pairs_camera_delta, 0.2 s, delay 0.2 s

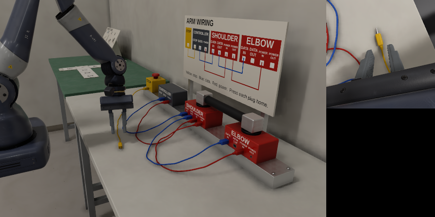R -156 75 955, 7 100 6, -98 8 -20, 29. Base. Camera 467, 0 -93 -36

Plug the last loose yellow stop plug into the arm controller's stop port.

position x=+0 y=+10 z=-5 rotation rx=-0.3 ry=+0.8 rz=+0.3 | base forward=+0 left=+0 turn_left=+0.0
